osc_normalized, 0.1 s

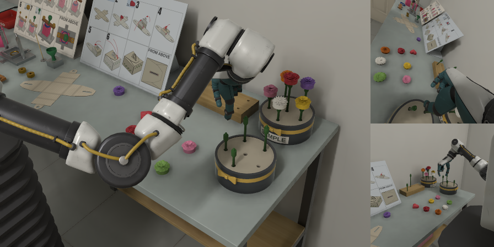R 495 -452 159, 0 0 -100, 57 82 0, 24, tips 15 20 124, 15 73 125, 7 44 74, -10 41 64, -21 39 58. Base. Camera -171 -877 725, 61 50 -61, 60 -80 -5

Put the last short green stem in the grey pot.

[0.095, 0.101, -0.009, 0.002, 0.003, -0.035, 0.53, 0.000, 0.000, 0.000, 0.000, 0.000, 0.000, 0.000, 0.000, 0.000, 0.000, 0.001, 0.006, -0.001, 0.000, 0.006, 0.000, 0.000, 0.000]
